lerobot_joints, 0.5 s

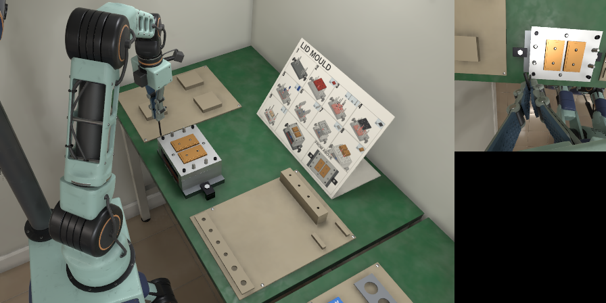R joints -48 22 16 103 -8 56 -141, 258 413 180, 0 -1 -100, 48 -88 1, 4. Torso joints 337. Base. Camera 115 -566 1059, 23 64 -73, 94 -33 1
{"j1.pos": -47.9, "j2.pos": 22.3, "j3.pos": 16.5, "j4.pos": 102.6, "j5.pos": -7.7, "j6.pos": 56.4, "j7.pos": -140.9, "grip.pos": 3, "t1.pos": 336.8, "forward.pos": 0.0, "left.pos": 0.0, "turn_left.pos": 0.0}

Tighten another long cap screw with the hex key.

{"j1.pos": -46.9, "j2.pos": 21.8, "j3.pos": 16.5, "j4.pos": 104.1, "j5.pos": -7.6, "j6.pos": 55.3, "j7.pos": -142.2, "grip.pos": 0, "t1.pos": 336.8, "forward.pos": 0.0, "left.pos": -0.1, "turn_left.pos": 0.0}
